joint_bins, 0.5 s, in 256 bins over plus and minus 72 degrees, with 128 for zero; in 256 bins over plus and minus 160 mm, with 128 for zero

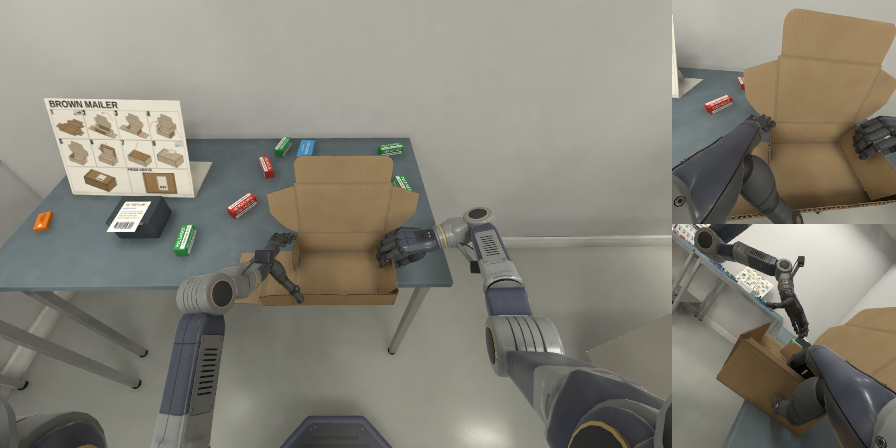R joints 23 43 -22 35 80 -99 -109, 510 -138 49, -5 52 -85, -8 85 52, 24, tips 15 28 124, 21 68 125, 4 66 125, -12 66 122, -28 65 109. L joints 6 -5 -6 112 26 -61 24, 459 85 116, 13 -65 -75, -98 -21 2, 96, tips 15 36 108, 21 -129 108, 4 -129 109, -13 -129 106, -31 -122 87. Torso joints 634. Base. Head 0 50. Camera 110 0 691, 64 0 -77, 0 -100 0

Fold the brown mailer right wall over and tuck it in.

128 128 128 128 128 128 128 59 129 127 128 128 128 128 128 128 128 128 128 128 128 128 128 128 128 129 115 135 144 115 254 129 128 127 128 128 128 128 128 128 128 128 128 128 127 126 128 128 128 128 128 128
